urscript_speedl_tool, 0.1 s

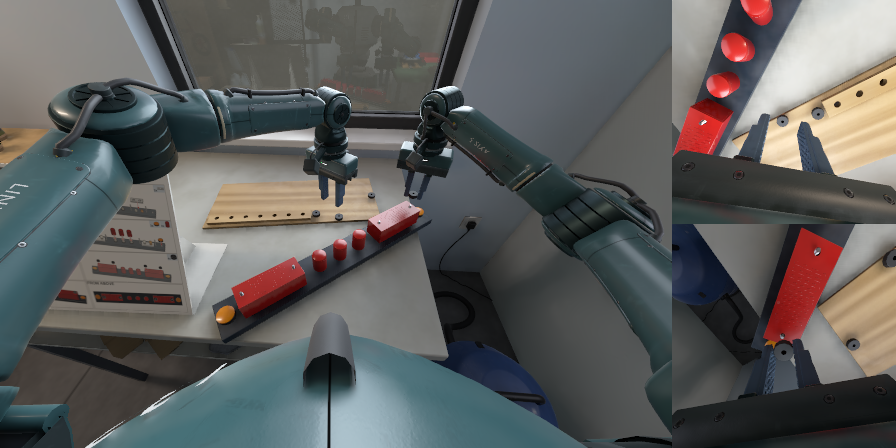R 202 360 464, 0 100 1, -92 0 38, 23. L -10 356 438, 0 100 -1, -79 0 62, 36. Base. Head -1 46. Camera 474, 0 72 70, 100 0 0

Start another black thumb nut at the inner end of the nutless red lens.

speedl(in_tool([0.000, 0.000, 0.000, 0.00, 0.00, 0.00]), a=5) # right
rq_move(217) # right
speedl(in_tool([-0.091, 0.019, 0.133, 0.00, 0.00, 0.41]), a=5) # left
rq_move(173) # left
set_base([0.000, 0.000, 0.00])
set_head([0.00, 0.00])
